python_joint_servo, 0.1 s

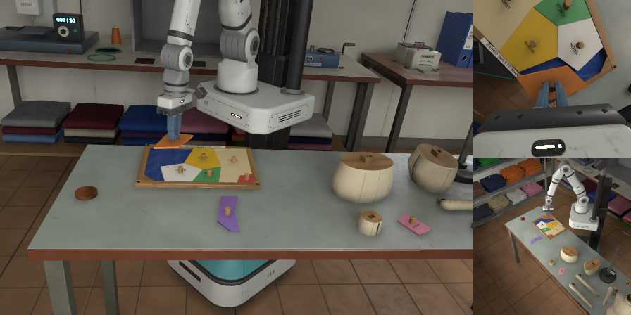R joints -16 25 137 1 15 -95, 416 100 822, 6 2 -100, 94 33 6, 12. Torso joints 467. Base. Camera 1059 948 1294, -66 -60 -45, -70 71 7
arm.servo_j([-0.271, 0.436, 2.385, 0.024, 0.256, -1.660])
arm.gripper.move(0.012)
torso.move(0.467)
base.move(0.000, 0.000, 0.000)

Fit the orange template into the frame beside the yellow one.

arm.servo_j([-0.280, 0.484, 2.406, 0.045, 0.184, -1.791])
arm.gripper.move(0.000)
